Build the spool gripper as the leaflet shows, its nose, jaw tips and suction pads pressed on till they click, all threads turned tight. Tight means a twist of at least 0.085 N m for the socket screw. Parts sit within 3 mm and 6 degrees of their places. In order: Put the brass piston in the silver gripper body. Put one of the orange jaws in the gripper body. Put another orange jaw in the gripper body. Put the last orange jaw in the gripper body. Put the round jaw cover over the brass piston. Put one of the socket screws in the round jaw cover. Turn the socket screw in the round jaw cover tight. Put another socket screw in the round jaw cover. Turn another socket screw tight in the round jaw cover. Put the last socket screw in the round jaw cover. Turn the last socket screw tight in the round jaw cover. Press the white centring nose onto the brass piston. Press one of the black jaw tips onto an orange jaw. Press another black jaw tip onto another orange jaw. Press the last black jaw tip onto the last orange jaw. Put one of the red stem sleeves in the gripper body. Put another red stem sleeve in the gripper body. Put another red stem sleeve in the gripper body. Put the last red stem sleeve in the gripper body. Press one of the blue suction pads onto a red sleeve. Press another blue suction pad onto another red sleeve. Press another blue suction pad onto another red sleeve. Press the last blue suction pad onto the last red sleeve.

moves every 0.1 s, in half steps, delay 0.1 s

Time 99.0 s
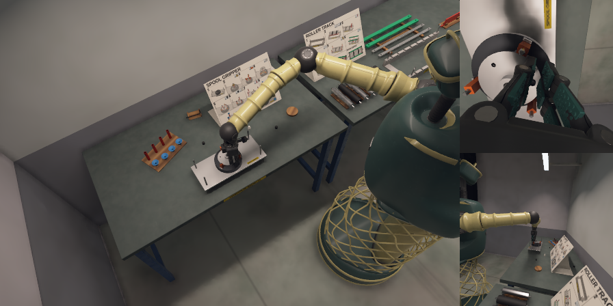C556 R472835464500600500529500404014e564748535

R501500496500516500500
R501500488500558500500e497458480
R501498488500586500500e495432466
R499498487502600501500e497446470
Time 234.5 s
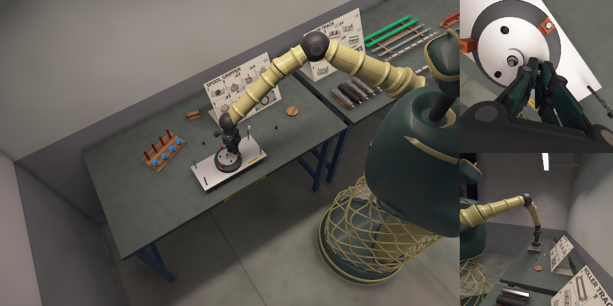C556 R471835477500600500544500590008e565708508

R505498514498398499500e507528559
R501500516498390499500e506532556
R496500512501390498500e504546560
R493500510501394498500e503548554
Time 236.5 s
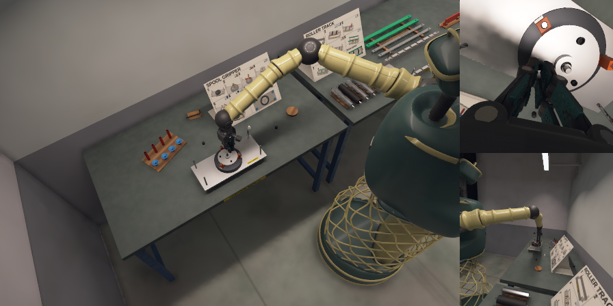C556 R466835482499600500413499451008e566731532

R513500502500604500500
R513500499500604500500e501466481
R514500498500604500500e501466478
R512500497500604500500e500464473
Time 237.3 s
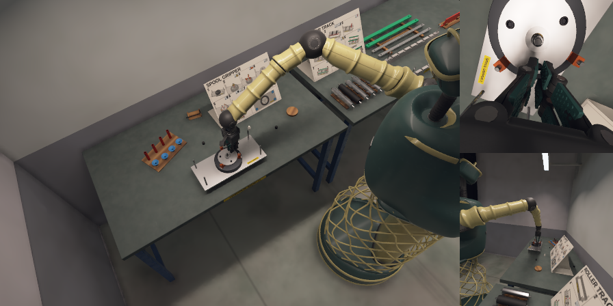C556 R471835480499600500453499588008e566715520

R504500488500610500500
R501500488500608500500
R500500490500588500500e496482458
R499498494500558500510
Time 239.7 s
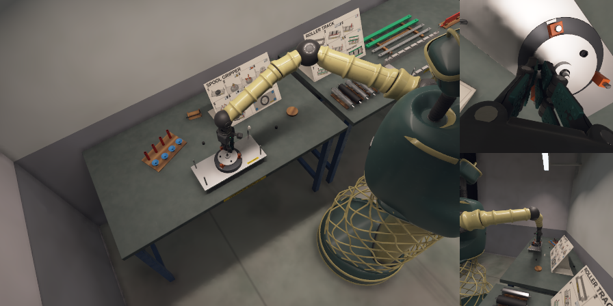C556 R465835481500600500443500418008e565736533

R508500506500590500500e503460485
R511500505500602500500e504464488
R512500504500604500500e504466488
R513500502500604500500e501462481
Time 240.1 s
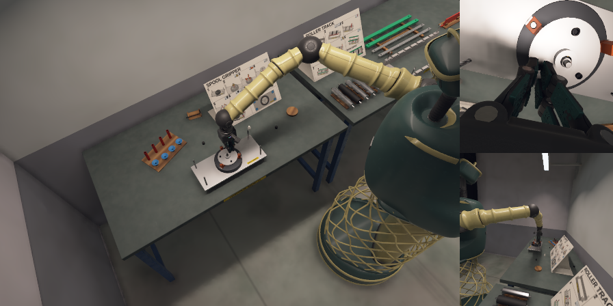C556 R467835482499600499404499471008e566728531

R513500499501602498500e502462477
R512500497501602498500e500466476
R512500494501606498500e500468473
R510500493500608500500
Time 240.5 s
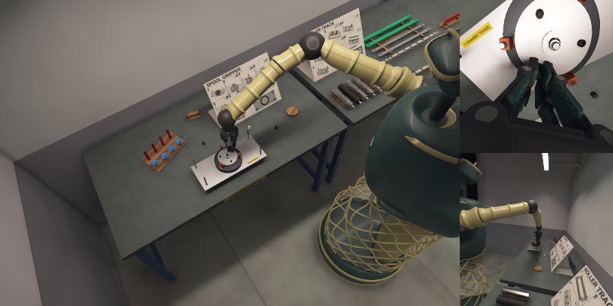C556 R470835482499600500412499547008e566720526

R509500491500606500500
R508500489500608500500e497464456
R505500489500608500500e497466453
R502500487500612500500e494470446
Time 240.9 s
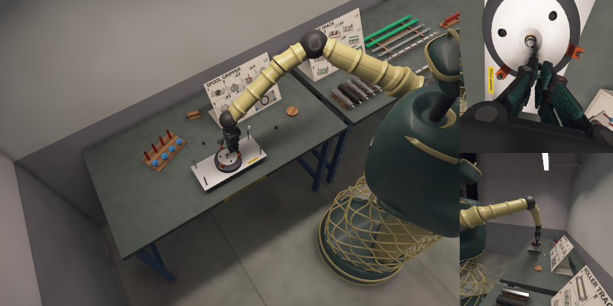C556 R471835480499600500473500596008e566712516

R499500487500606500500e494474446
R500500490500586500500e496480455
R499500494500554500510
R502498501500502500506
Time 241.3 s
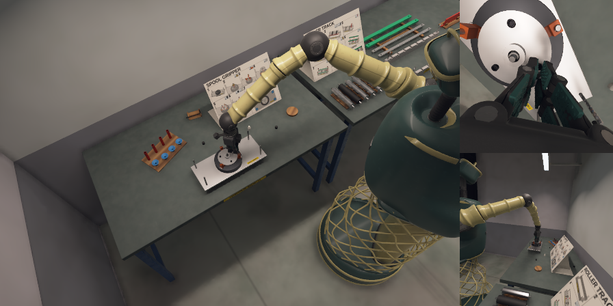C556 R471835477500600500542500591008e565708507

R504498508500452500500
R503498512500414500500
R502498514501394498500e507528559
R501500513501390498500e505536561
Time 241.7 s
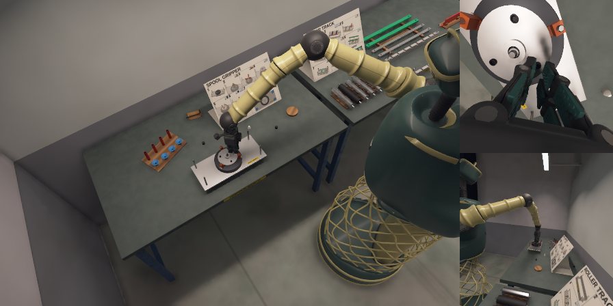C556 R472835479500600500502500600014e566711515

R496500512498390499500e505542561
R493500510498392499500e505548558
R490500510500392500500e502546546
R489502509500394500500e501540533
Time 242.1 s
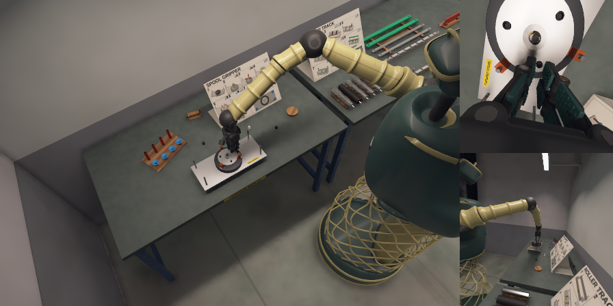C556 R471834482500600500428500569014e567721527

R488500503500396500500e500536524
R489500502501396498500e498538520
R487500501500396500500e495536516
R487502498500396500500e496534512
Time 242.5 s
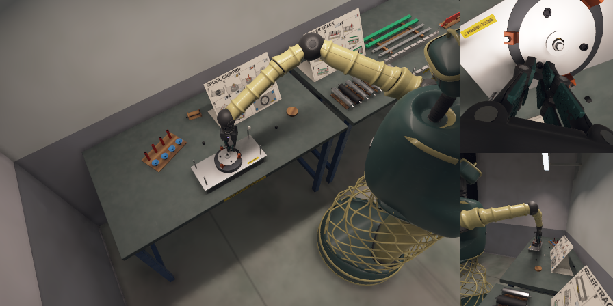C556 R469834483500600500400500507014e567727531

R487500493500398500500e494534508
R488500489500398500500e495532506
R493500490500410500500e496524505
R497502490500430500500e498518503
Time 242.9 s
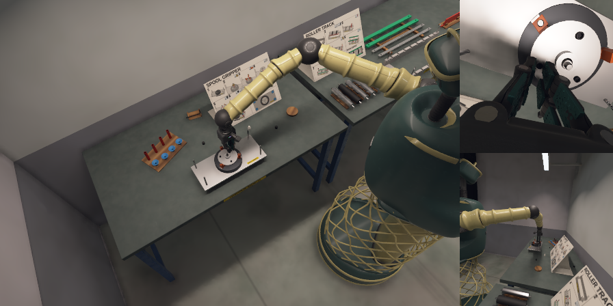C556 R466835482500600500430500429014e565735533

R496500495500460500500
R500502497500486500500
hold
hold
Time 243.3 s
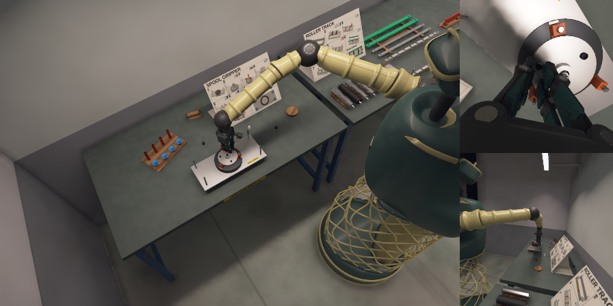C556 R465835481500600500450500413014e565737533

R502498504500526500486
R504498505500552500500
R507498507500578500500
R510500507502594501500
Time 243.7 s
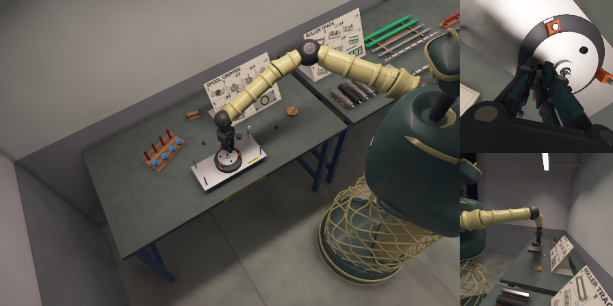C556 R466835481500600500429500429008e565733532

R511498505502602501500
R512500504500604500500
R513498502500604500500e503464482
R513498499500604500500e501464478
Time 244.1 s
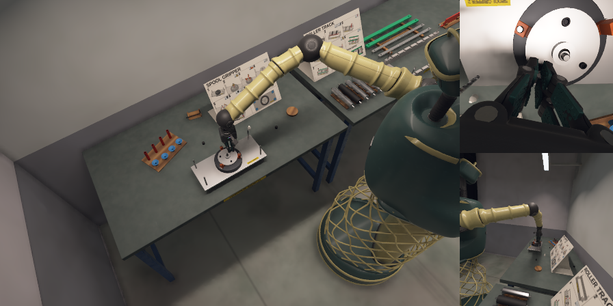C556 R468835482499600500400499498008e566725529

R512498497500604500500e499466474
R512498494501606498500e499464467
R510498493501606498500e500462463
R509498491500608500500e497462456
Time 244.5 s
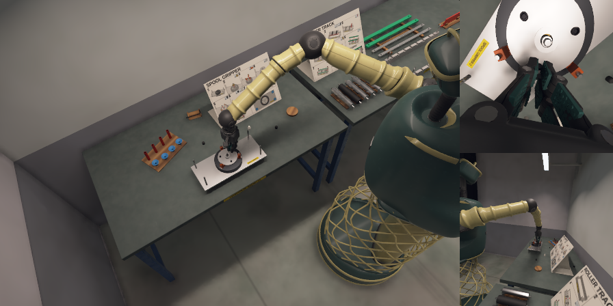C556 R470835481500600500428500570008e566717523

R507498490500610500500e497464453
R504498488500610500500e496466448
R501498488500610500500e494468444
R500498490500598500500e496474448
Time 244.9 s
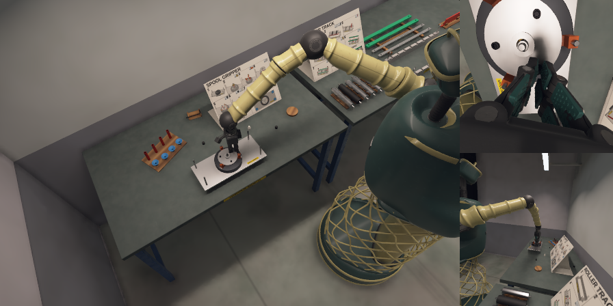C556 R471835479500600500502500600008e565710512

R499498492502578501510e496482458
R500498497502534501506
R502496504500480500500
R504498508498434499500
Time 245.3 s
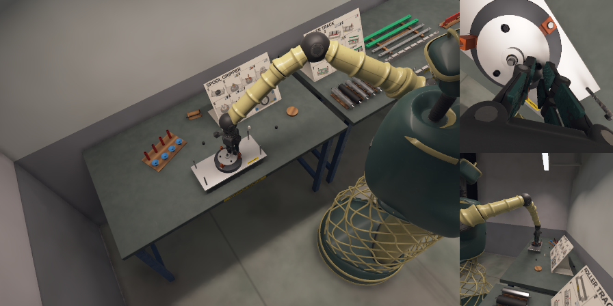C556 R471835478500600500542500591014e565708508

R505500514501404498500
R502500514501392498500e506528556
R499500514500390500500e505534558
R496500512498392499500e505544561
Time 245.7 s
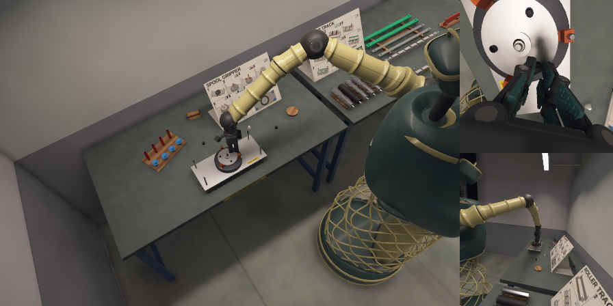C556 R472834480500600501473500596014e566713519

R493500510501392498500e503550554
R489500509500392500500e501546543
R486500505500394500500e499540532
R488500503500396500500e498536523
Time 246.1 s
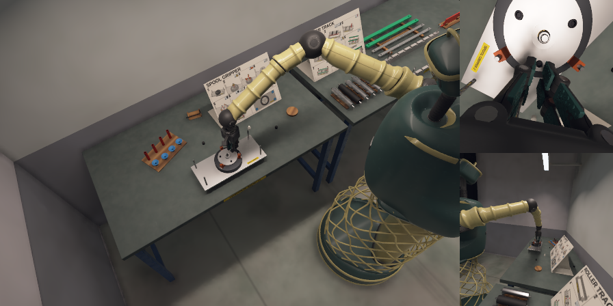C556 R470834483500600500411500546014e567723529

R489502502500398500500e499536522
R487500498500396500500e497536515
R486500495500396500500e493536510
R489500492501396498500e495532506
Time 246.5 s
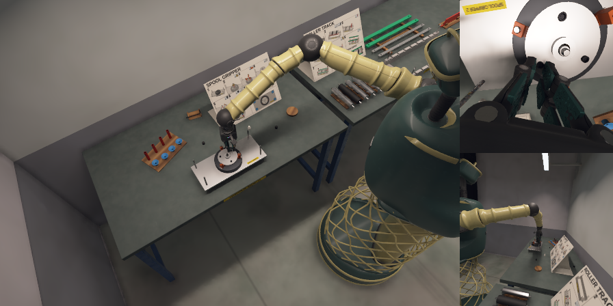C556 R467834483500600500402500480014e566729532

R490502490500402500500e494532505
R493502490500418500500e496526505
R497502493500448500486e499512502
R501500498500498500500
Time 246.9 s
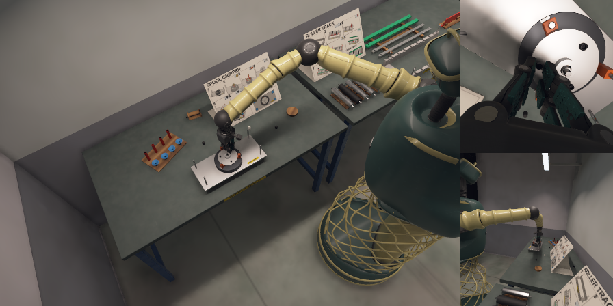C556 R465835481500600500443500418014e565736533

R505500504500546500500
R508498506500580500500
R510498507500598500500
R511498505502604501500
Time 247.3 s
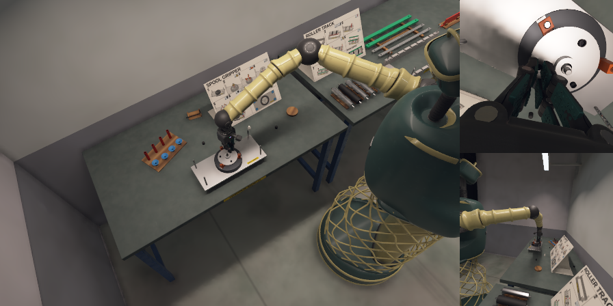C556 R466835482500600500416500446008e566731531

R512498504502604501500
R512498501500602500500e502462480
R513498499500604500500e501464478
R512498497500604500500e500464473
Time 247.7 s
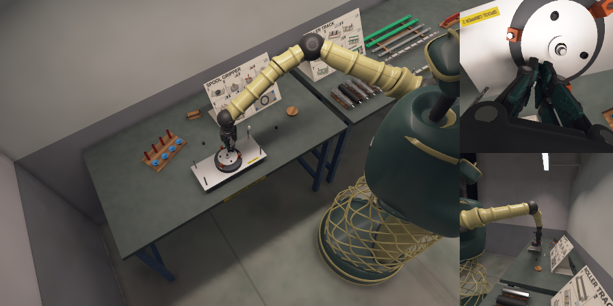C556 R469835482499600500401499512008e566724528

R512498494501606498500e499464467
R509498491501608498500e498464459
R507498490500610500500e497464456
R505498489500608500500e497466453
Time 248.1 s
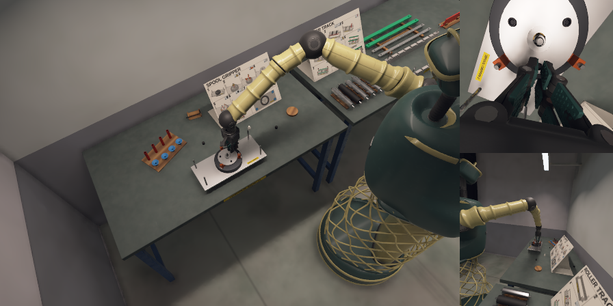C556 R471835481500600500447500585008e566714519

R504498488500610500500e496466448
R501498488500612500500e495468442
R498498489502596501500e496476448
R497498493502570501510
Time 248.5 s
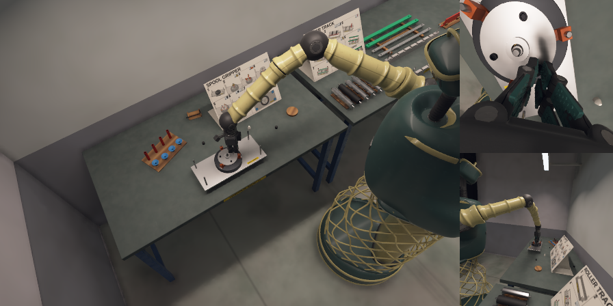C556 R471835478501600500526500597008e565708508

R500498500500522500506
R502498504500470500500
R506498509500428500500
R505498514500400500500
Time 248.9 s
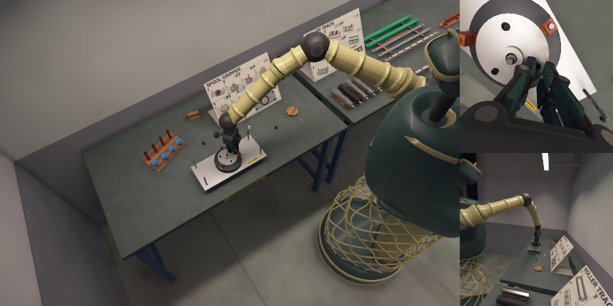C556 R472835478500600500529499596014e565708510

R502500514500390500500e506532564
R498500513501390498500e504538560
R493500513500392497500e504548560
R491500509498390499500e503548554
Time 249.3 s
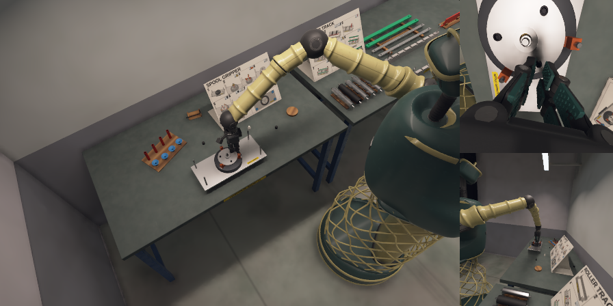C556 R472834481500600501450499587014e566716522

R491502509500392500500e501544543
R488500506500394500500e499540532
R486500502500396500500e498540523
R487500501500398500500e499534519
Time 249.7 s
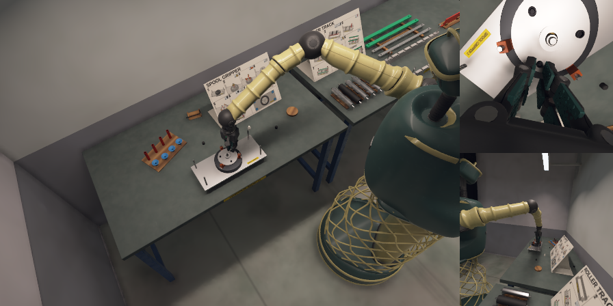C556 R469835483500600500403500524014e567725530

R487500498500396500500e497536515
R487500493500394500500e493536510
R489502492500396500500e494534508
R491502491500406500500e497528508
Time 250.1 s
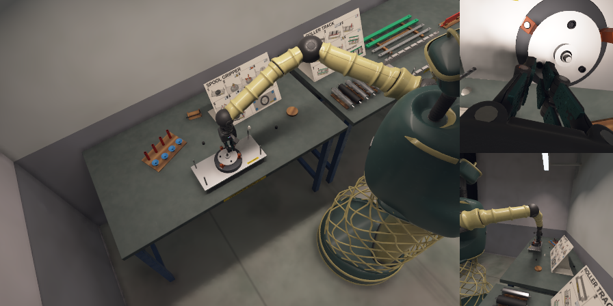C556 R466835482500600500414500449014e566733533

R494502491500424500500e498520503
R497500493500458500486e497512500
R501498498500510500500
R505500504500556500500
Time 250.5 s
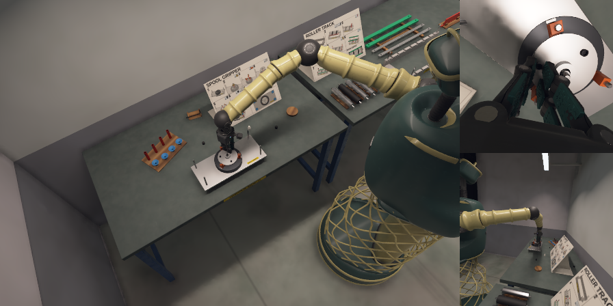C556 R465835481500600500444500417009e565735533

R508500506502584501500e503462485
R510500507502598501500
R512500504500604500500
R513500502500606500500e503462482
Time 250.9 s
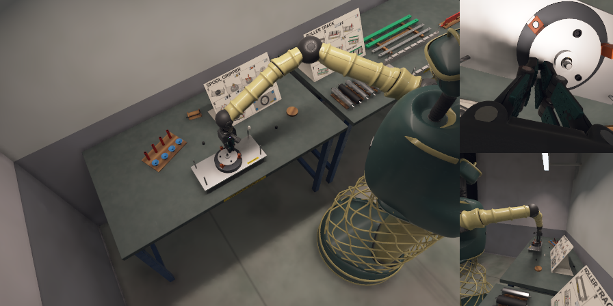C556 R467835482499600500405499468008e566727530

R513500499500602500500e501466481
R511500498501602498500e500468476
R511500495501604498500e500466470
R510500493500606500500e499462464
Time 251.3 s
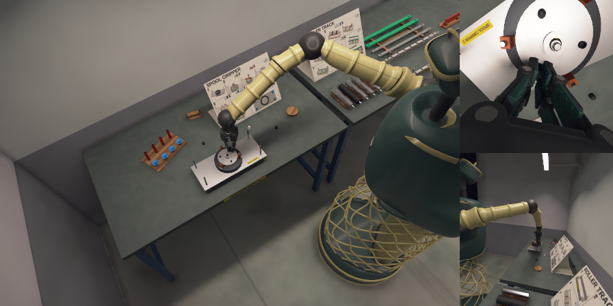C556 R470835482500600500410500543008e566720525

R509500491500610500500e498462459
R507500490500612500500e497464453
R505500489500612500500e496466448
R502500487500614500500e495468442
